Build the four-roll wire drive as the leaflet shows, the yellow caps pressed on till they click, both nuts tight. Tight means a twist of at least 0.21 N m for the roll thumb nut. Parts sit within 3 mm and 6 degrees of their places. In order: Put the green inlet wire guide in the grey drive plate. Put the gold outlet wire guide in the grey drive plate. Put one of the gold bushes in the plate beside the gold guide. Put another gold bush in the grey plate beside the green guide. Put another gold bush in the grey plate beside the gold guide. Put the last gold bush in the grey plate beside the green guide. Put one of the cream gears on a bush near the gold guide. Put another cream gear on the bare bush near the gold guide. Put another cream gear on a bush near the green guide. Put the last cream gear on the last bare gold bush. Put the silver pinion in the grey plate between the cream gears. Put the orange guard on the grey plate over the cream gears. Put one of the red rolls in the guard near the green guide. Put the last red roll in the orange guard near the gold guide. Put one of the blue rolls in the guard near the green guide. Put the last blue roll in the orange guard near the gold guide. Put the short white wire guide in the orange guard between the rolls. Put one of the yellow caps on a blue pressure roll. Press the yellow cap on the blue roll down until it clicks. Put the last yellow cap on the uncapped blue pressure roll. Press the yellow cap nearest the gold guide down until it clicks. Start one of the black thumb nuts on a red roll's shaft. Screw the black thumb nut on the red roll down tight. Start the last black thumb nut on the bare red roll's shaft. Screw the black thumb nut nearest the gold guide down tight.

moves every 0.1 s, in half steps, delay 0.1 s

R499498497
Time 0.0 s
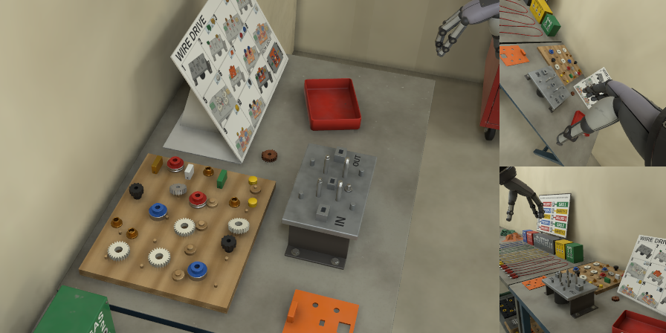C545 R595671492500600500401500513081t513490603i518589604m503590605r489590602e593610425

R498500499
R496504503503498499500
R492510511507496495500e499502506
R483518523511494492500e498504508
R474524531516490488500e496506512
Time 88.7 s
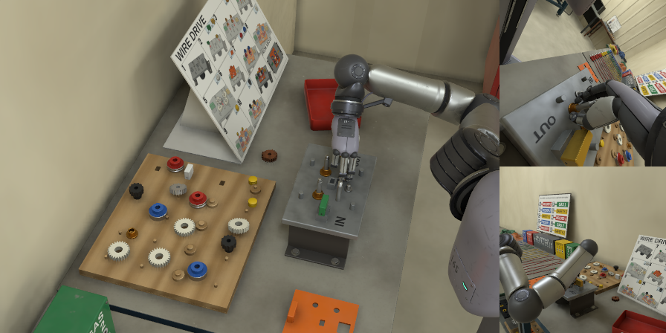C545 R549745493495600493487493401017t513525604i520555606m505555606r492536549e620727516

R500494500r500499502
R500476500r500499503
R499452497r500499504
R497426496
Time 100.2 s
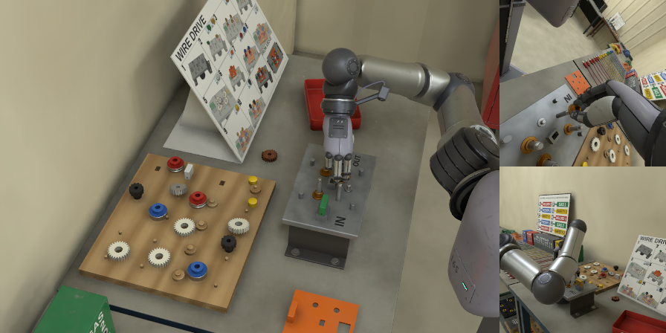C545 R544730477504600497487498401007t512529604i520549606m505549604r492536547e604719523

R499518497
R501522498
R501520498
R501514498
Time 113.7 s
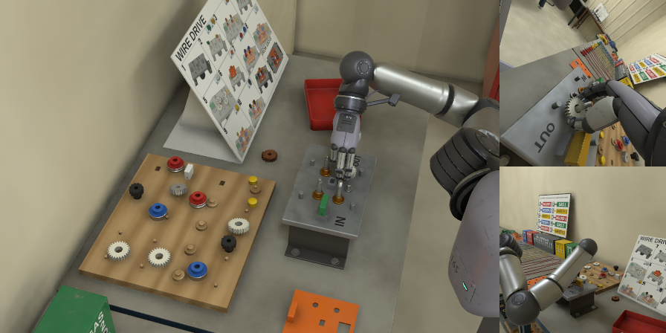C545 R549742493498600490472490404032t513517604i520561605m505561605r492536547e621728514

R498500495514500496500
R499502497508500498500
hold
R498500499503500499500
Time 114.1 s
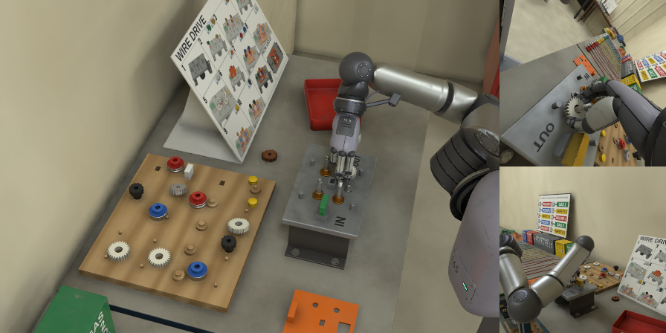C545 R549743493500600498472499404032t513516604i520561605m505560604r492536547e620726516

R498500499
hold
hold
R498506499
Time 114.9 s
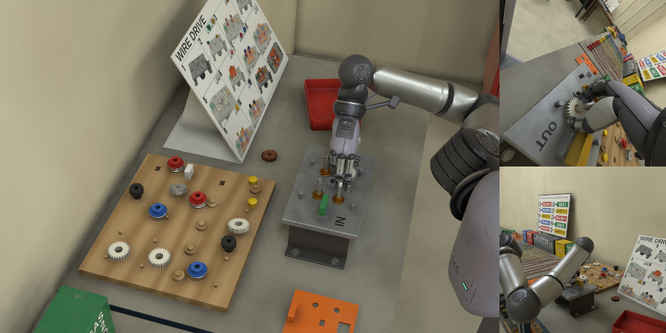C545 R549744493501600499472500404033t513516605i520562605m505561605r492536547e621726515

Rt500497500i500503500m500503500
Rt500497500i500504500m500504500
Rt500497500i500503500
hold
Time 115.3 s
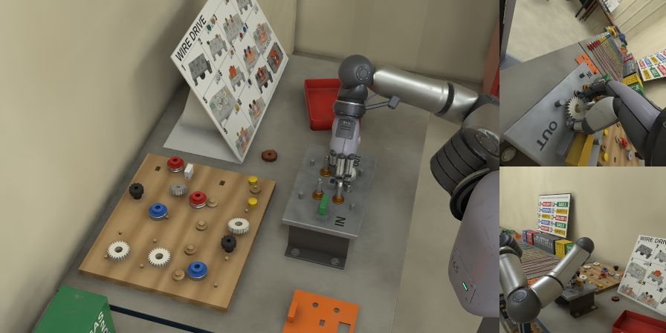C545 R549744493501600499472500404039t512513605i520564605m505564604r492536547e621727515

Ri500502500m499503500
hold
Ri500503500
hold
Ri500503500
hold
Ri500503500
hold
R497496496i500503500
R499478497
R499454497
R499428497
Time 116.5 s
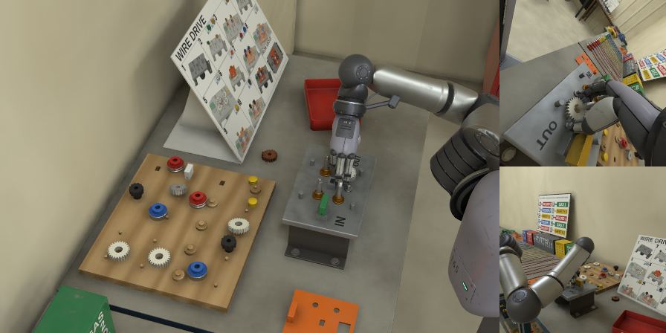C545 R549743493501600499472500404043t512511604i519567605m505566604r492536547e621726515

R495414497t500496500i501504500m500504500r500499502
R481424490i501503500r500499504
R462444482m501503501r500498505
R433472468r500499505
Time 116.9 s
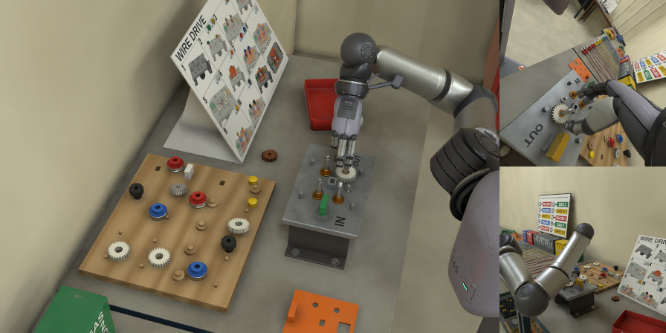C545 R548730493501600500472500404049t512509605i520570605m505570604r492535549e615723519

R410492460500498500500r500499504
R392504451r500500503
R384510446
R380512444
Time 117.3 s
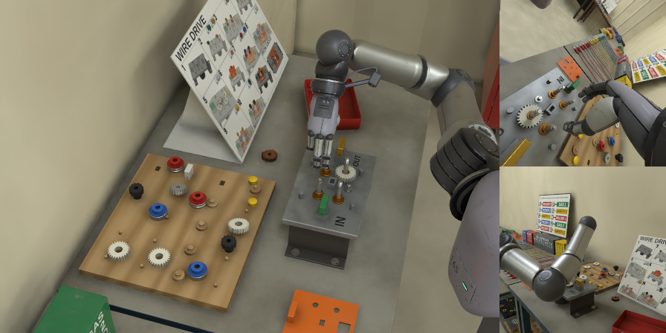C545 R534727487501600499473500404051t512507605i520571605m505571605r492534554e602715524

R380516444501498503500
R381520447m500501500
R381526447
R383530448
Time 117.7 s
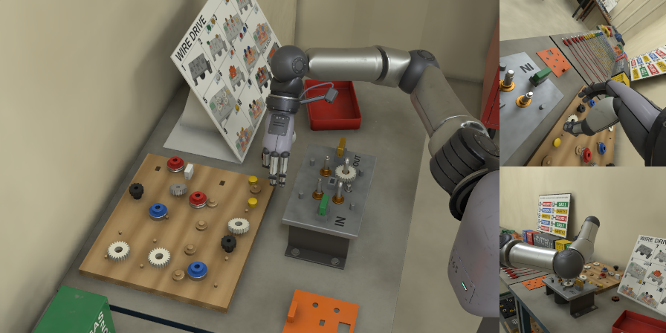C545 R515729479501600500474500403051t512507605i520571605m505571605r492534555e582705525

R384534446
R385536447501498503500
R385540447
R386542450
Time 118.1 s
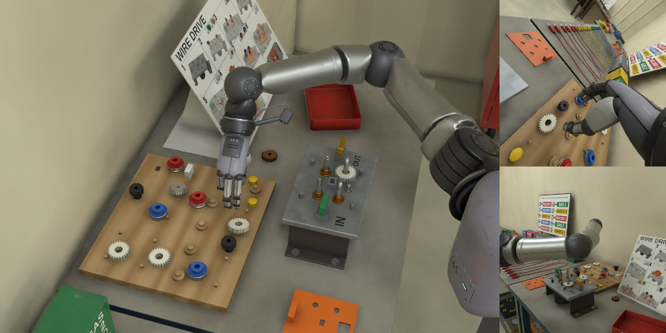C545 R494734469501600500474500403051t512507605i520571605m505571605r492534555e563696519

R386544450
R386542450
R391542450501498503500
R406548456
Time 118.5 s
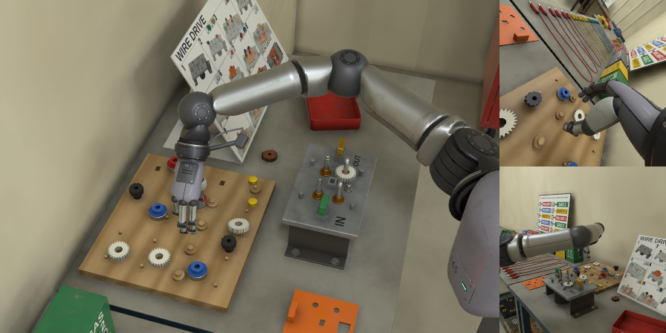C545 R474741461501600500475500403051t512507605i520571605m505571605r492534555e544694505

R425552466
R454554480
R478550490
R495534497
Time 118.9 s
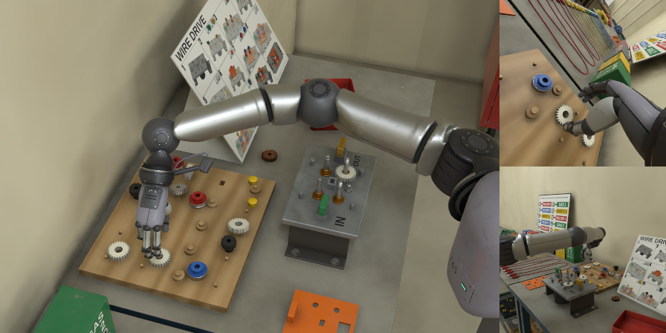C545 R457751453501600500476500403051t512507605i520571605m505571605r492534555e531698489

hold
hold
hold
hold
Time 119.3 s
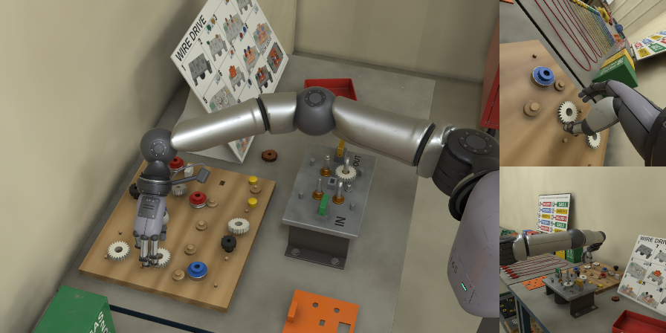C545 R456756453500600500476500403051t512507605i520571605m505571605r492534555e531700488

hold
hold
R503496499
Re501504503
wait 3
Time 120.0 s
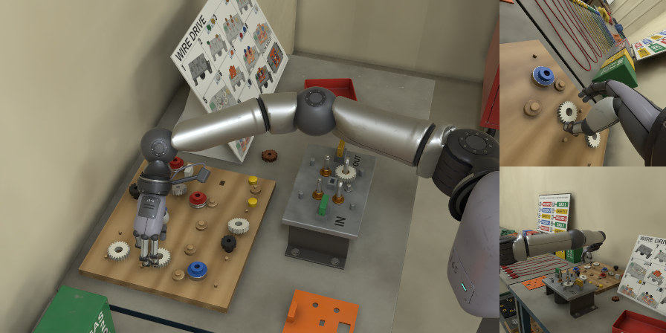C545 R456756453500600500476500403051t512507605i520571605m505571605r492534555e531701488

hold
R503498499
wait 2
R503512499t500502500i500498500m500499500
R504524502t500507499i500496500m500496499r500500499
R504532502t500502500i500498500m500499500r500500501
R502528501t500507499i499496500m500496499r500500499
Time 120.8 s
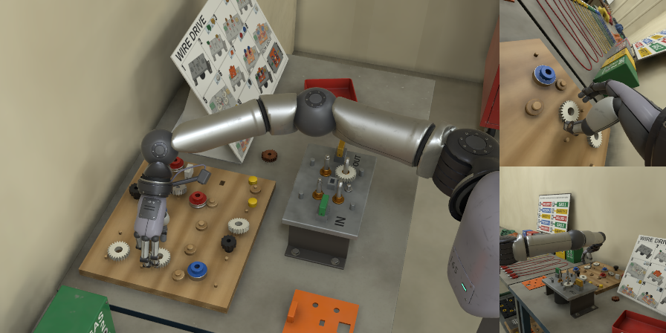C545 R456757453500600500476500403050t512508604i520570605m505571605r492534555e531702488

R501516498t500499500i500500501m500499500r500500501
hold
Ri500501500
Rt500504501i500495500m500496501
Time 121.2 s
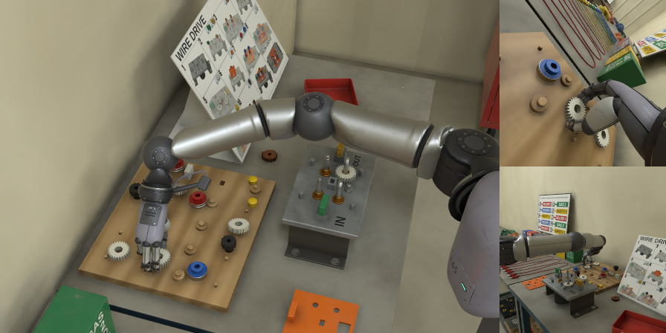C545 R456762453500600500476500403044t512512604i520568606m505568605r492534555e531704488

hold
Rt500505500i500495500m500495500
Rt500501500i500499500m500499500
Rt500506499i500496499m500497499r500500499
Rt501511498i499494499m500495499r500500497
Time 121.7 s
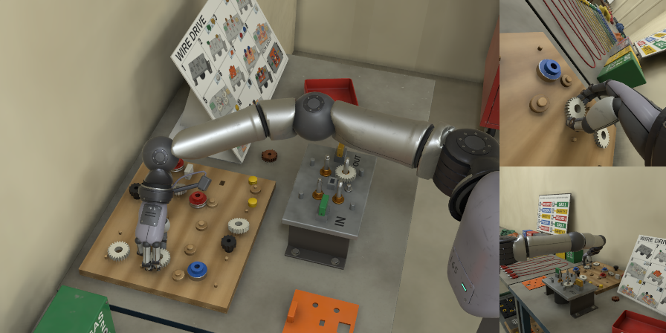C545 R456762453500600500476500403036t512515605i520563606m505564605r492534556e531704488

Rt501515497i499492498m500493498
hold
Rt501514497i499491498m500493498r500500498
Rr500500498
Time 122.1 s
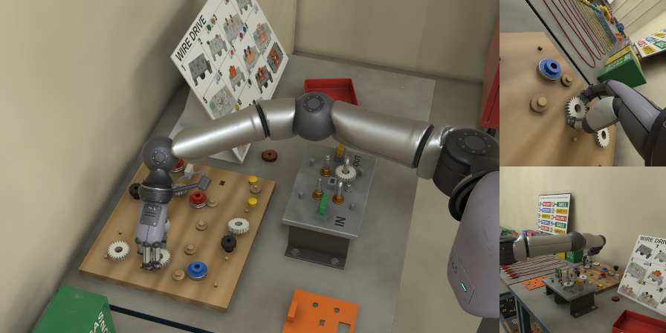C545 R456762453500600500476500403032t512517604i520562605m505562605r492534553e531704488

Rt501509498i500494499m500496499r500500498
Rr500500498
R504494497r500500498
R503474499r500500498
R506450501
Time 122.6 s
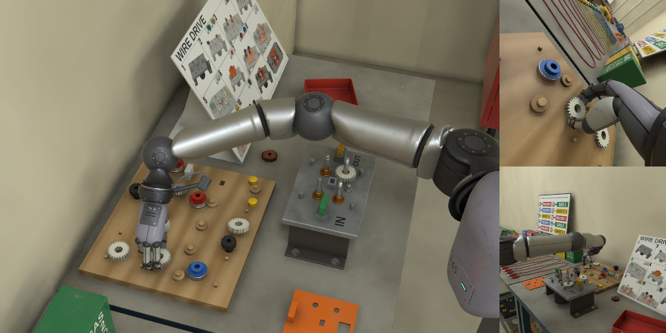C545 R456762453500600500476500403033t513517604i520562605m506562605r492534550e531704488

R519426508r500501498
R536414517500502500500
R564420532500504500500e561462581
R590436544500506500500t501511498r500501499e579476597
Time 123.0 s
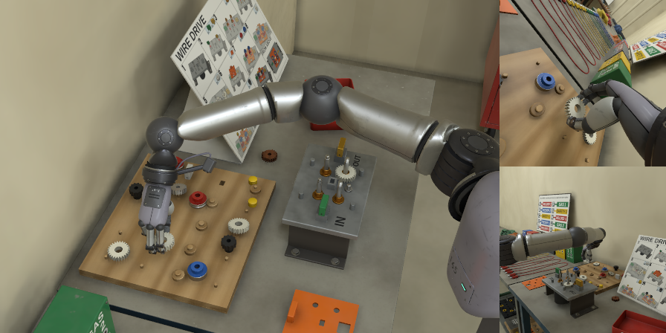C545 R460749455500600500475500403033t513517604i520562605m506562605r492535548e534698493

R607450551498508499500t501512498i499493499m500495499
R612456554499508497500t501514498i499492499
R614460555499506497500m499494499r500501500
R614460555501506498500t502514497
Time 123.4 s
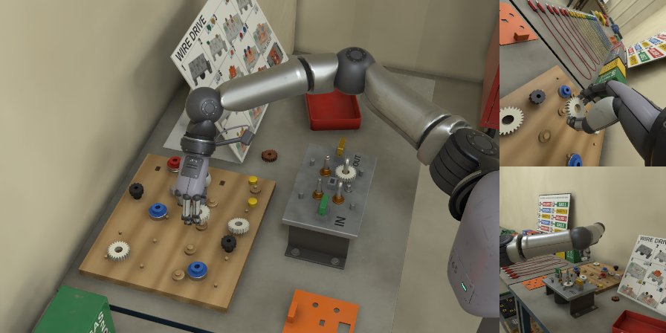C545 R478740465500600500471500404032t513517604i520562605m506562605r492536547e550694510

R613462556500506500500
R615464557501508498500m500494498
R615466557501508498500
R615470557501508498500
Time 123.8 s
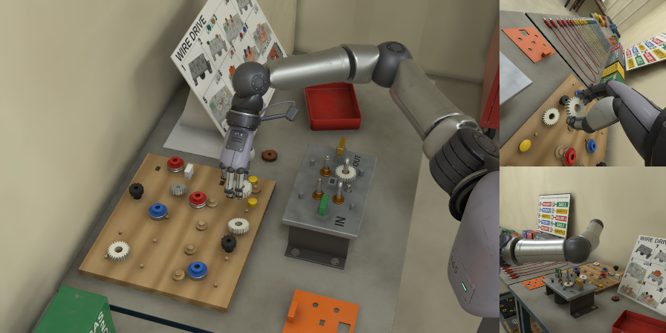C545 R498733475499600500467500406032t513517604i520562605m505561605r492536547e570699521

R616474558501506498500
R616480558499506497500e608562506
R616484558499506497500e608556497
R615488557499508497500e602556487
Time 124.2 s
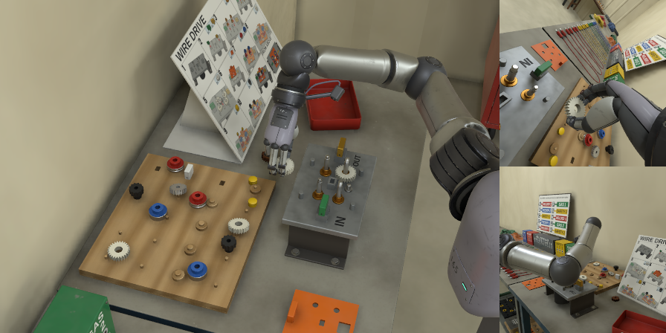C545 R519729485499600500462499407032t513517604i520562605m505561605r492536547e589710525

R605492554501506498500
R589496546501506498500t500514497
R561508531
R536516517
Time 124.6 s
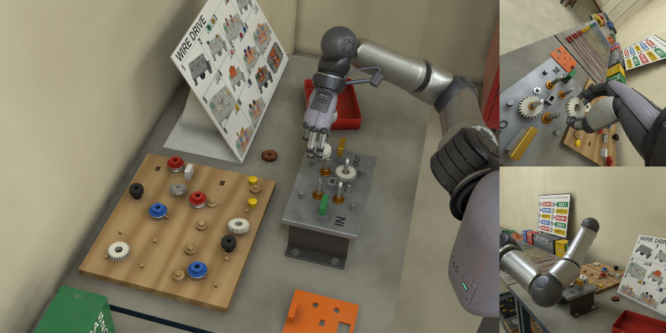C545 R535728494499600500459499409032t513517604i520562605m505561605r492536547e606720522

R515516506
R505508503t500509498i499494499m500496499
hold
hold
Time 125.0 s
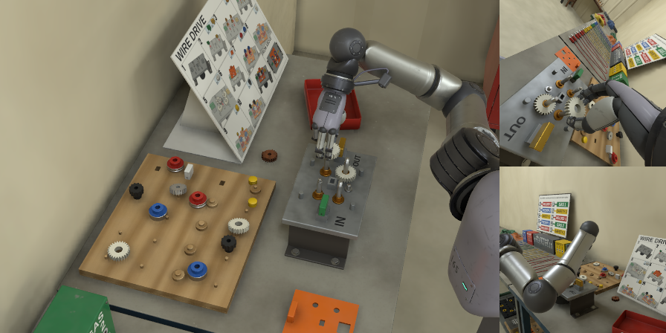C545 R540730496500600500458500409032t513517604i520562605m505561605r492536547e611722520

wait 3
R497500496
hold
R496500498
hold
hold
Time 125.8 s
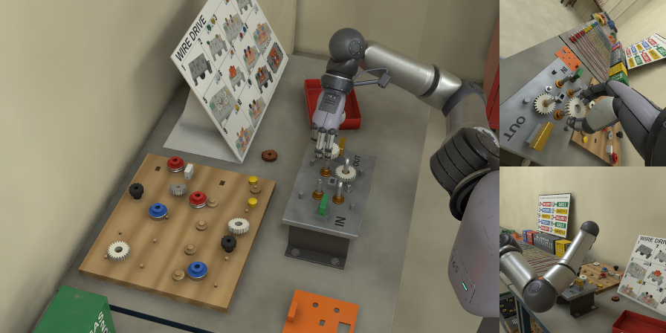C545 R539730496500600500458500409032t512517604i520562605m505561605r492536547e611722520

R499500497
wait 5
R499502497500498500500
R501508498498494499500
R500516500496494500500
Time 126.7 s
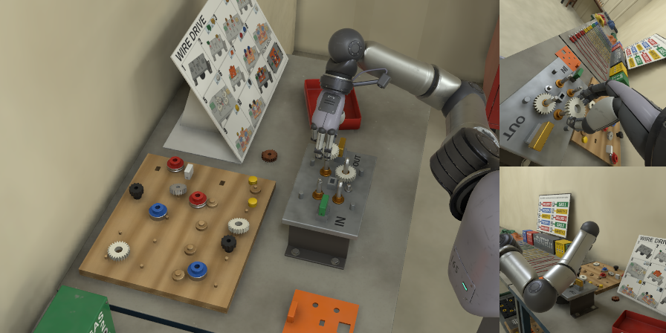C545 R539731496500600500459500409032t512517604i520562605m505561605r492536547e611722520

R499524502493494501500
R501534503490498501500
R501542503487498502500
R501540503488500505500
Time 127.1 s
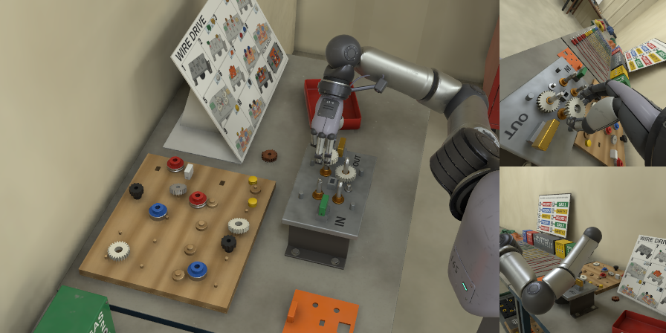C545 R539736496500600495462495408032t512517604i520562605m505561605r492536547e612723520

R502532501491500504500
R500522500494500503500
hold
R497506496
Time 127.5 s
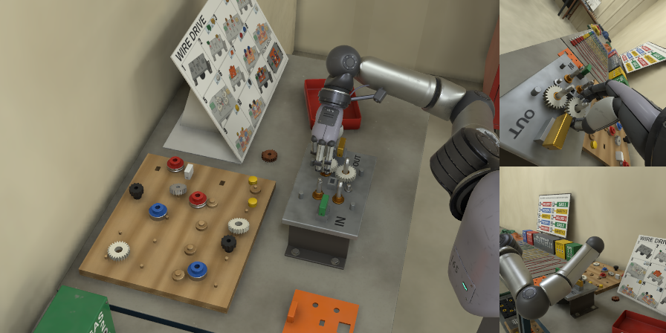C545 R540741497498599489462489408032t512517604i520562605m505561605r492536547e615726518

R498502495
R498502492503500499500
R498502492508500498500
R498502492512500495500
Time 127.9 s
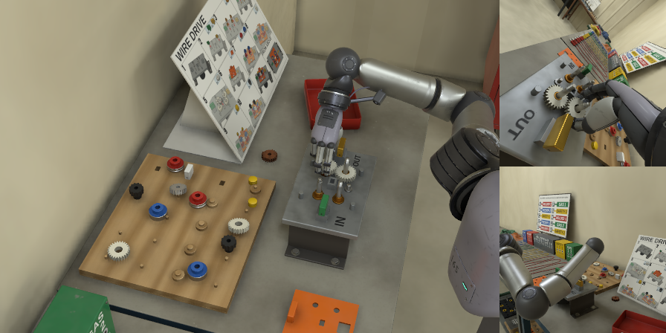C545 R539742496498599489462489408032t512517604i520562605m505561605r492536547e615726518

R498500495514500494500
R499500497514500496500
R499500497511500497500
hold
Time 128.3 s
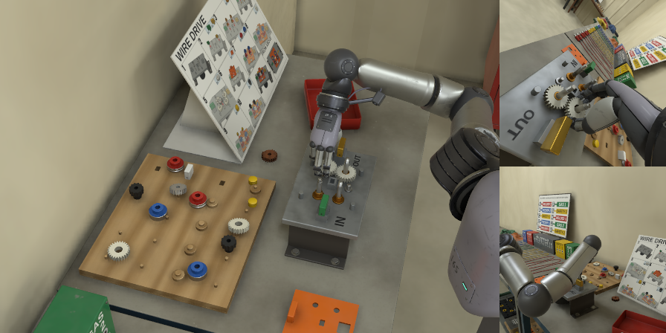C545 R539743496501600497462498408033t512516604i520561605m505561605r492536547e614724519

R500500500
hold
hold
hold
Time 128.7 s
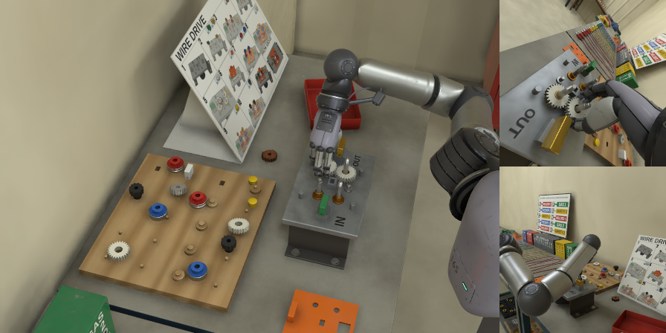C545 R539743496501600499462500408032t512516604i520561605m505561605r492536547e614724519

R499506497
R499510497t501508499i499496499m500497499
R499510497t500503500i500499500m500499500
Rt500499500i500501500m500501500
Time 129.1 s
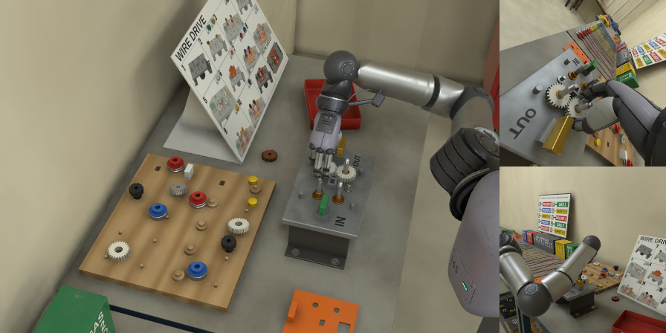C545 R539744496501600499462499408033t512516604i520562605m505561605r492536547e614724519

Rt500498500i500502500m500502500
Rt500497500i500503500m500504500
Rt500497500i500504500
Rm500503500r500500501
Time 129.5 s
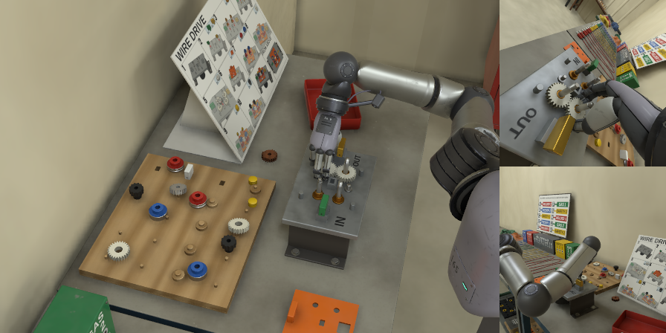C545 R539744496501600499462499408038t512513604i520564605m505564605r492536547e615724519

Rr500499504
Rm500501500
Rt501500500r500499504
Rr500499504
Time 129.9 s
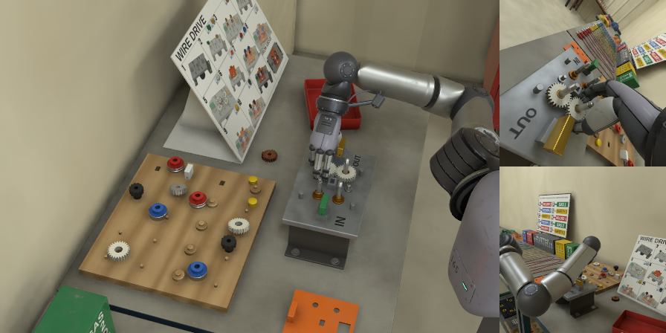C545 R539744496501600499462499408042t512512604i520567605m505566605r492535550e615724519

Rr500499504
Rr500499503
Rr500499502
R499496497
R499478497
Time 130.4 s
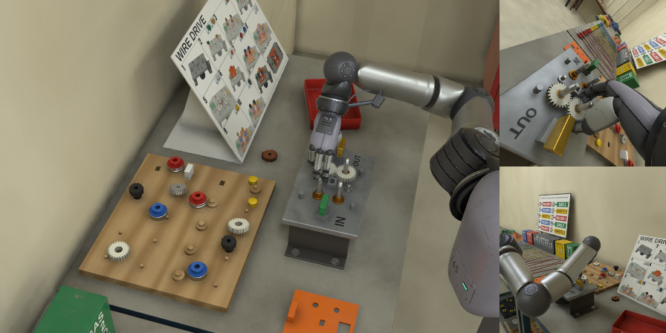C545 R539744496501600499462499408042t513512604i520567605m505566605r492534555e615724519

R499456497
R499430497
R496416495t500496500i500504500m500504500
R482424491497504501500m500505500
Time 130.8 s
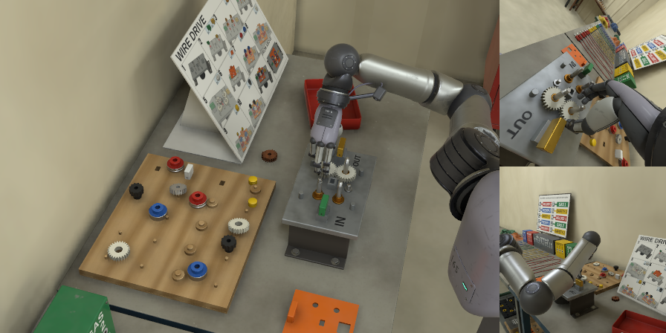C545 R539738496501600499462500408042t513512604i520567605m505566605r492534555e613723520

R467444482496508500500t500496500i500504500
R441474470491514500500
R418496458487520500500
R400516450485524499500
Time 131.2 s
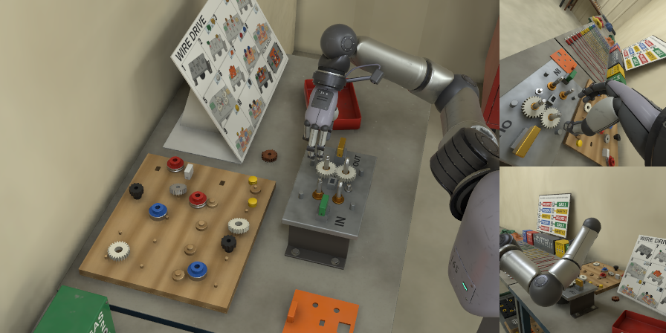C545 R536727494501600497459498409050t513508604i520571605m505571605r492534555e605719523

R392526447485526499500
R392538447485526499500
R396550448485526499500
R401562451485526499500
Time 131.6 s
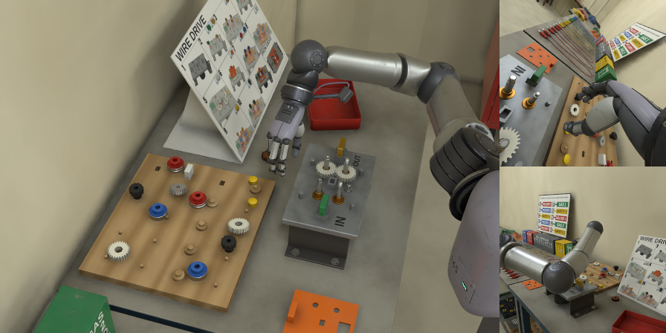C545 R518730486501599488447491416051t513508604i520571605m505571605r492534555e595713525

R407572454485524499500
R423580461488520501500
R443582471491516500500
R467574482
